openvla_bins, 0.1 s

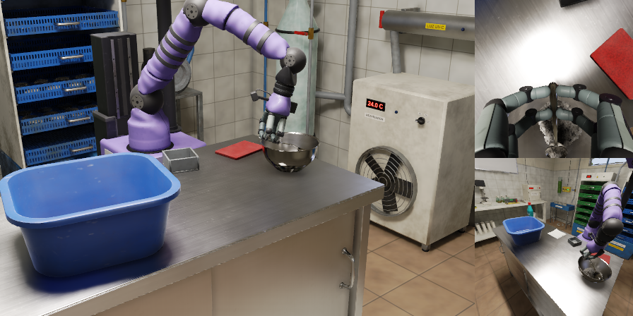R 90 -51 1647, -28 92 29, -12 -33 94, 6, tips 18 -12 130, 18 11 130, -18 10 131, -18 -10 131. Camera 619, -1 -94 -35

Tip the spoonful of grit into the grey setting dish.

124 126 127 129 132 118 0 128 128 128 128 128 128 128 128 128 128 128 128
